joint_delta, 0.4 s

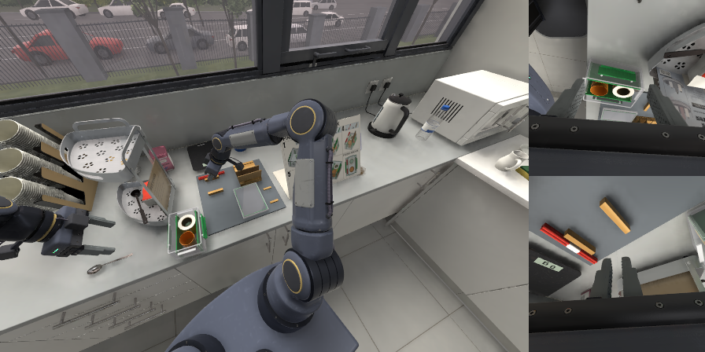R joints 14 38 22 91 -24 39 -28, 578 -150 121, 30 32 -90, -69 72 3, 12. L joints -4 23 -11 92 9 70 -106, 464 202 195, -5 -42 -91, 99 -12 0, 80. Torso joints 585. Base. Head -35 49. Camera 37 -45 697, 54 -38 -75, -58 -81 0

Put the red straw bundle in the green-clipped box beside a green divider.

R607647616221520738115500 L500499500501500500500500 B500500500
